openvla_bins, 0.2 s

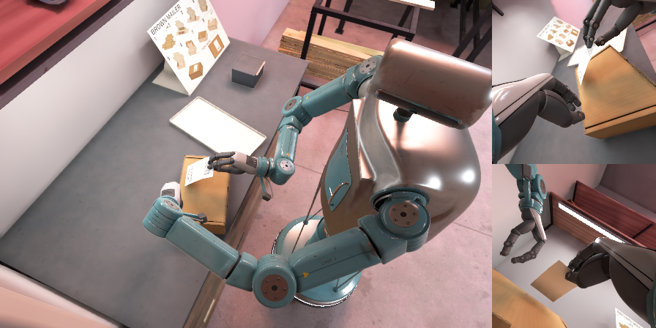R -103 7 942, -95 13 27, -30 -52 -80, 0, tips 16 42 123, 21 52 124, 4 52 125. L -202 123 904, -5 49 87, 22 86 -47, 12, tips 15 -33 124, 21 -60 126, 4 -60 126. Base. Camera 957, 5 -55 -83

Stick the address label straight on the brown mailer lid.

128 132 127 128 127 128 0 129 129 128 128 128 128 128 128 128 128 128 128 128 128 128 32 128 128 128 128 128 128 128 128 128 128 128 128
